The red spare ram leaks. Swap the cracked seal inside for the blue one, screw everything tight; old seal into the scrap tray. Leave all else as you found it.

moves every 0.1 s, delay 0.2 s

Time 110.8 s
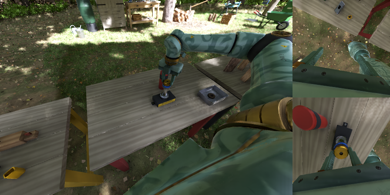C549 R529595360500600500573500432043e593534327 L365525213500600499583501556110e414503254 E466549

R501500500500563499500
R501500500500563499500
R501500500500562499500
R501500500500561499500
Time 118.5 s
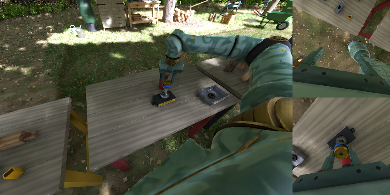C549 R529596360499600500401499515043e594537327 L365524213500600499583501556110e414502254 E466549

R500500500500560499500e500500500
R500500500500560499500
R500499500500558499500
R500499500500548499500
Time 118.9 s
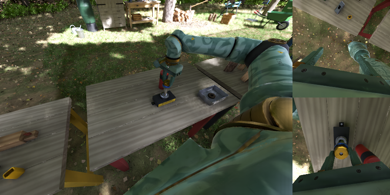C549 R529596360499600500448499585043e594539327 L365525213500600499583501556110e414502254 E466549

R500499500500537500500
R500499500500531500500
R500499500500529500500
R500499500500529500500
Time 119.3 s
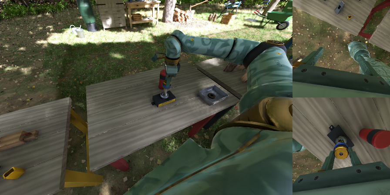C549 R529596360500600500510500599043e593540327 L365525213500600499583501556110e414503254 E466549

R501499500500531500500
R501500500500531500500
R500500500500528500500
R500500500500518500500
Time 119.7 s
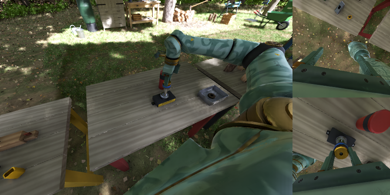C549 R529596360500600500554500584043e593541327 L365525213500600499583501556110e414503254 E466549

hold
hold
hold
hold
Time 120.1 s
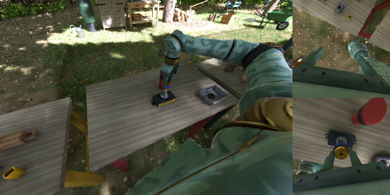C549 R529596360500600500565500576043e593541327 L365525213500600499583501556110e414503254 E466549

R501500500500503500513
hold
hold
R500499499
R500498499500499500500
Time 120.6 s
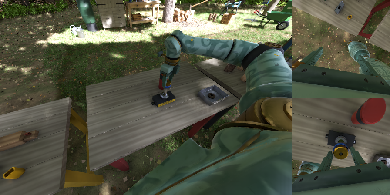C549 R529596360500600500567500575056e593541327 L365525213500600499583501556110e414503254 E466549

R500493499500492500500
R500486500500483500503
R500477504500469500500e497488502
R500474511500456500511
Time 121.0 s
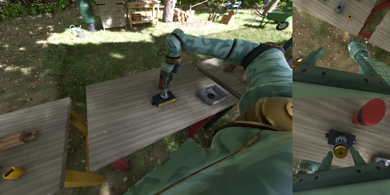C549 R529594360500600500561500579056e593541327 L365525213500600499583501556110e414503254 E466549

R501485524500447501500
R502501536500443500511
R502511545500442500500
R502514547500442500511
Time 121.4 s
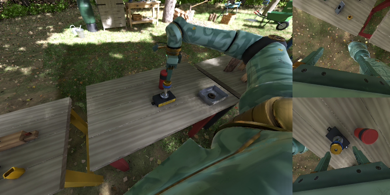C549 R530587370500600500490500599081e590536329 L365525213500600499583501556110e414502254 E466549

R502514546500444501500
R502513543501449501503
R502510532501461500500
R502507520501475500500
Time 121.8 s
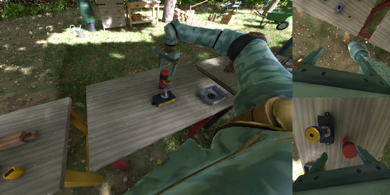C549 R531592387500600499427501568095e581536333 L365525213500600499583501556110e414502254 E466549

R501503510501488500500
R500501503501496500500
R500500500
hold
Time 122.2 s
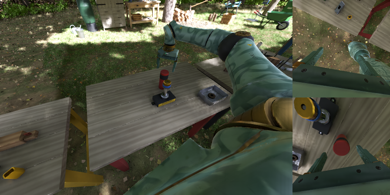C549 R531595394500600499409501542095e574536336 L365525213500600499583501556110e414502254 E466549

R500501500
R500508499
R500516499
R500526499
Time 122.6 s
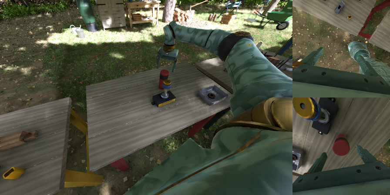C549 R531595395500600500409500542095e574536336 L365525213500600499583501556110e414502254 E466549

R500531499
R500529499
R501522499
R501511499
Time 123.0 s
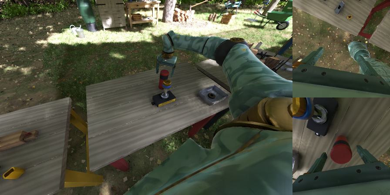C549 R531606394500600500409501542095e574541337 L365525213500600499583501556110e414502254 E466549

R500503500
R500499500
hold
R500499499500500500460
R500499500500500500460
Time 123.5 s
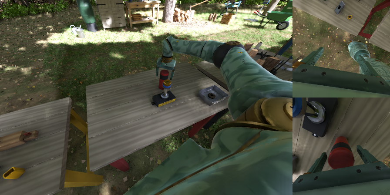C549 R531611394500600500409500542095e573544337 L365525213500600499583501556110e414502254 E466549

R500499500500500500472
hold
R501499500500499500500
R501493500500493500500
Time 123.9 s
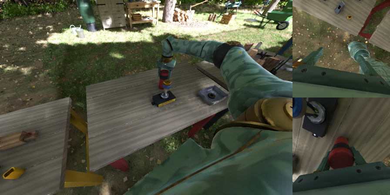C549 R531611394500600500409500542058e573544337 L365525213500600499583501556110e414502254 E466549

R501485500500484500500
R499469499500469501500e502482500
R499457498501456501500e503474499
R499447496501448501500e505473497
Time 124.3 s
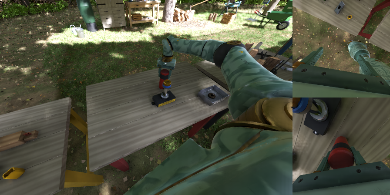C549 R531609394501600499405501532058e573542336 L365524213500600499583501556110e414502253 E466549

R499447494500445501500
R499450490500444501500
R499454486501443501500
R499455481501443501500
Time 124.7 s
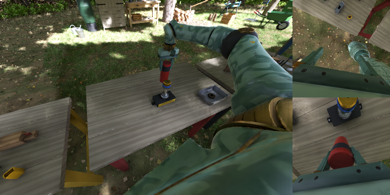C549 R531591393500600500407500462058e575533336 L365525213500600499583501556110e414502254 E466549

R499457477500443501500
R499461473500443500500
R498464469500443500500
R498465464500443501500
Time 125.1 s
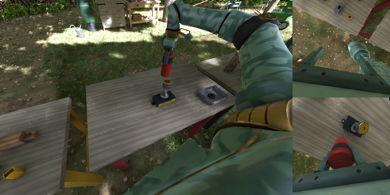C549 R531574386500600500465500406058e580524332 L365525213500600499583501556110e414502254 E466549

R498468461499443501500
R498476461500443500500
R498485464500444500500
R499498472499446500500
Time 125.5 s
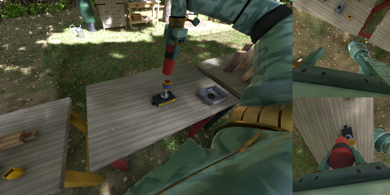C549 R530561372500600500546500411058e586519328 L365525213500600499583501556110e414502254 E466549

R499510481499450500500
R500514490500462500500
R500511495500476500500
R500504498500489500500
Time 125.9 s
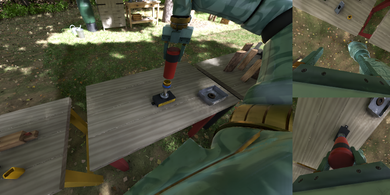C549 R529561361500600500595500469058e591519325 L365525213500600499583501556110e414502254 E466549

R500499498
R500497499500500500500
hold
R500497499
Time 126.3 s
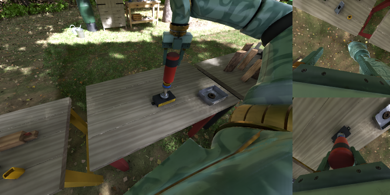C549 R529565360500600500600500491058e592520325 L365525213500600499583501556110e414502254 E466549

R500500498
R500505498
R500508499
R500509499
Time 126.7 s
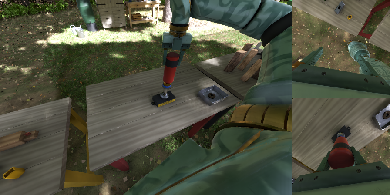C549 R529566360500600500600500491058e592521325 L365525213500600499583501556110e414502254 E466549

R500510499
R500509499
R500508499
R500506499
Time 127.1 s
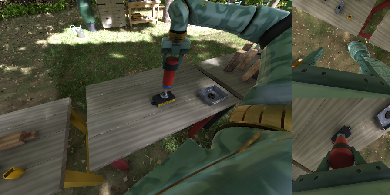C549 R529571360500600500600500491058e592523325 L365525213500600499583501556110e414502254 E466549

R501503498
R501499498
hold
hold
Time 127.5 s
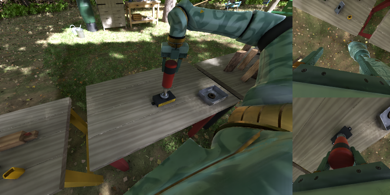C549 R529575360500600501600500491058e593524325 L365525213500600499583501556110e414502254 E466549

R500504498499492500500e499498500
R500513498499483500500e501502500
R501526498499473500500e500505501
R501535498499469500500
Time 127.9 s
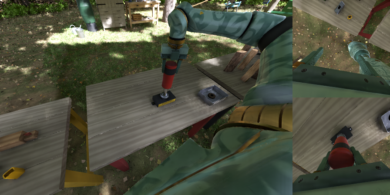C549 R529577360500600501600500498058e593524325 L365525213500600499583501556110e414502254 E466549

R500536499500482500500
R500530498500500499500
R500519498
R500511499
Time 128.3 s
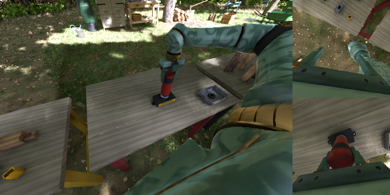C549 R529592360500600500596500528058e593528326 L365525213500600499583501556110e414502254 E466549

R501503499
hold
hold
hold
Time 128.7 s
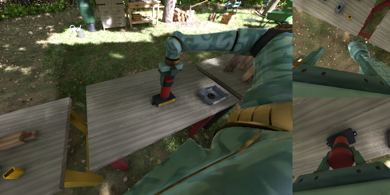C549 R529597360500600500597500524058e592530327 L365525213500600499583501556110e414502254 E466549

R500500499500524500500
R500500499500548500500
R500500499500558500500
R500500499500559500500
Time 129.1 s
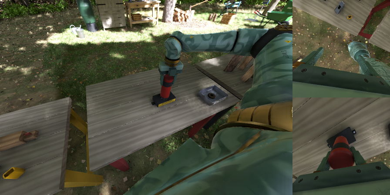C549 R529597360500600500600500502058e592530327 L365525213500600499583501556110e414502254 E466549

R500500499500559500500e501501500
R500500499500559499500
R501500499500559499500
R501500499500559499500
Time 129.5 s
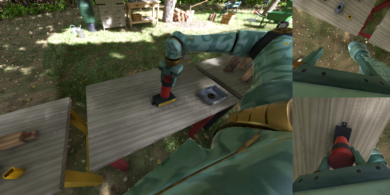C549 R529597360500600500567500426058e593532327 L365525213500600499583501556110e414502254 E466549

R501500499500559499500
R501500498500559499500
R501500498500559499500e499501501
R501500498499559499500
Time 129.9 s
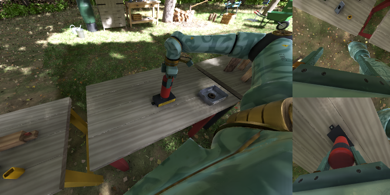C549 R529597360500600500487500401058e593533327 L365525213500600499583501556110e414502254 E466549

R501500498499559499500
R501500498499559499500
R501500498499559500500
R500500498499559500500e500501500
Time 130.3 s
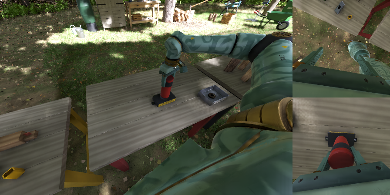C549 R529597360500600501417500445058e593534326 L365524213500600499583501556110e414502254 E466549

R500500498499559500500
R500500498499559500500
R500500498499559500500
R500500498499559500500
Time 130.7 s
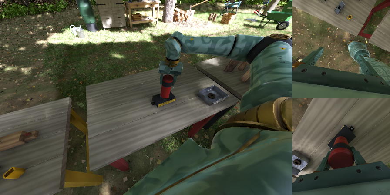C549 R529597360500600501404500527058e593535327 L365525213500600499583501556110e414503254 E466549

R500500498499559500500e500501500
R500500498499559500500
R500500498499558500500
R500500498500558500500
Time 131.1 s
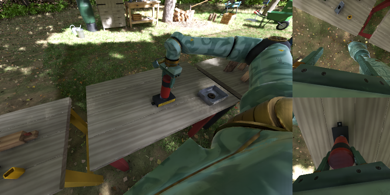C549 R529598360500600500468500595058e593537327 L365525213500600499583501556110e414503254 E466549

R500500498500559500500
R500500499500555500500
R500500499500535500500
R500500499500514500500
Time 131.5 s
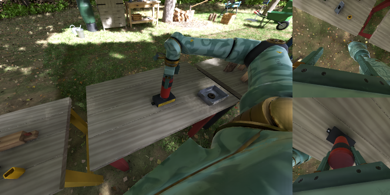C549 R529598360500600500549500587058e593539327 L365525213500600499583501556110e414503254 E466549

hold
hold
R500502499500499500514
hold
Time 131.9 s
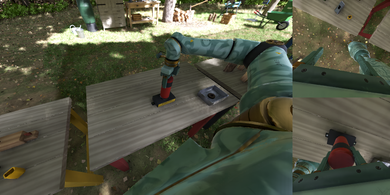C549 R529598360500600500559500581058e593539327 L365525213500600499583501556110e414503254 E466549

hold
R500500500500500500500
R500499499500496500500e500496500
R500499499500477500500e500495500
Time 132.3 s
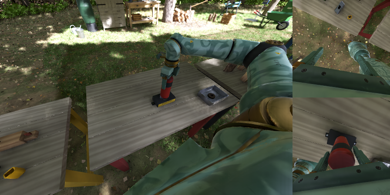C549 R529599360500600500559500581072e593539327 L365525213500600499583501556110e414503254 E466549

R500499500500456500500
R500500500500445500500
R500500500500443500500
R501499499500442500500
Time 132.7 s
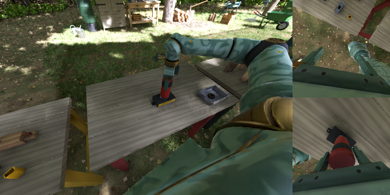C549 R529598360500600500520500598072e593538327 L365525213500600499583501556110e414503254 E466549

R501499499500442500500
R500499500500443500500e500495500
R500500500500443500500
R500499500500442501500
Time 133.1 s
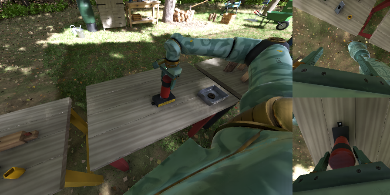C549 R529599360500600500433500574072e593537327 L365525213500600499583501556110e414503254 E466549

R500500499499442500500
R500500500500443500500
R500500500500443500500
R500499499500443501500e500494500
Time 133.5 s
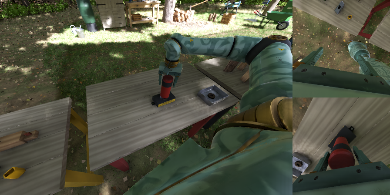C549 R529599360500600500400500510072e593536327 L365525213500600499583501556110e414503254 E466549

R500499499500442501500
R501499500500442500500
R501499500500443500500
R500499500500443500500
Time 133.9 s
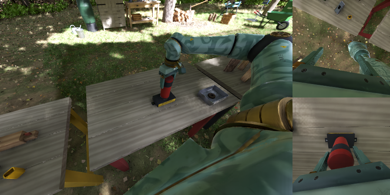C549 R529598360500600500426500433072e593534327 L365525213500600499583501556110e414502254 E466549

R500500499500443500500
R500500499500442500500
R500500500500442501500e500495500
R500499500500443501500
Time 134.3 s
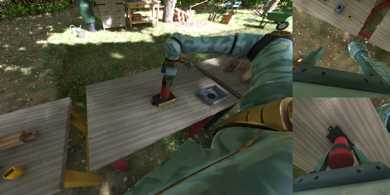C549 R529598360500600500500500400072e593533327 L365525213500600499583501556110e414502254 E466549

R500499500500447500473
R501500499500466500500
R500499500500487500500
R501499499
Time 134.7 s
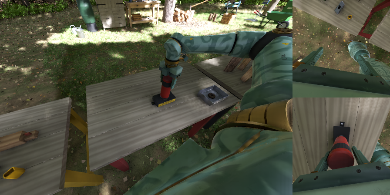C549 R529598360500600501572501431059e593532327 L365525213500600499583501556110e414502254 E466549

R501499499499504500500
R501499499499524500500
R501499499500545500500
R501499499500556500500
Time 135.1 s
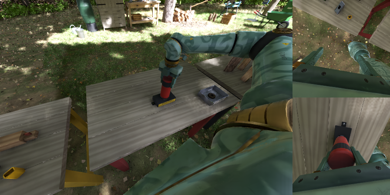C549 R529598360500600500570500428059e593532327 L365525213500600499583501556110e414502254 E466549

R501499499500558500500e500501500
R501499499500559500500
R501499498500559500500
R501499498500559500500
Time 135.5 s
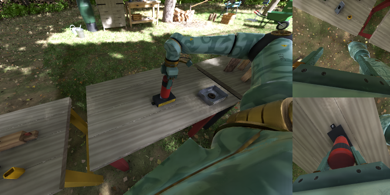C549 R529599360500600500498500400059e593533327 L365525213500600499583501556110e414503254 E466549

R501499498500559500500
R501499498500559500500
R501499498500559500500e499500501
R501499498500559500500
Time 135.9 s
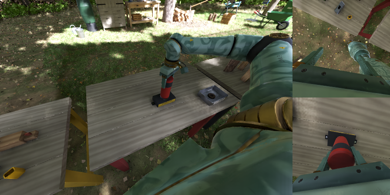C549 R529599360500600500424500435059e593535327 L365525213500600499583501556110e414503254 E466549

R501499498500559500500
R501499498500559500500
R500499498500559500500
R500499498500559500500
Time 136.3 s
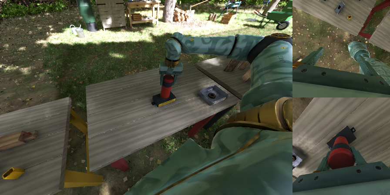C549 R529598360500600500401500515059e593535326 L365524213500600499583501556110e414502253 E466549

R500499498500558500500
R500499498500558500500e500500500
R500499498500559500500
R500499498500559500500
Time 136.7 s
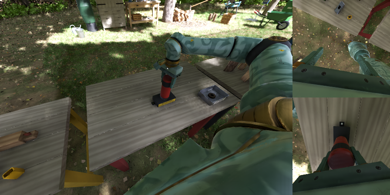C549 R529598360500600500454500589059e594537326 L365524213500600499583501556110e414502254 E466549

R500499498500559500500
R500499498500558500500
R500499499500555500500
R500499499500535500500
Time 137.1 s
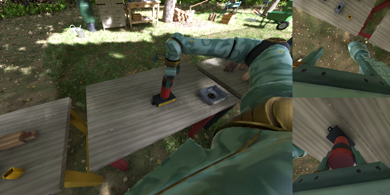C549 R529598360500600500537500593059e594538326 L365524213500600499583501556110e414502254 E466549

R500499499500513500500
R500499499500502500500
hold
hold
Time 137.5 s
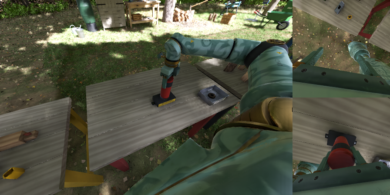C549 R529598360500600500564500577059e594539326 L365524213500600499583501556110e414502254 E466549

R500499499500500500513
hold
hold
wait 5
R500499500500496500500
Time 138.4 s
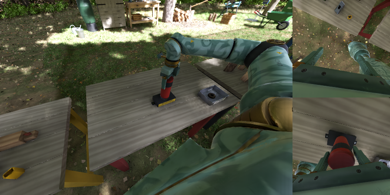C549 R529598360500600500564500577072e594539327 L365524213500600499583501556110e414502254 E466549

R500499500500476500500e500495500
R500500499500455500500
R500499499500444500500
R500500499500442500500
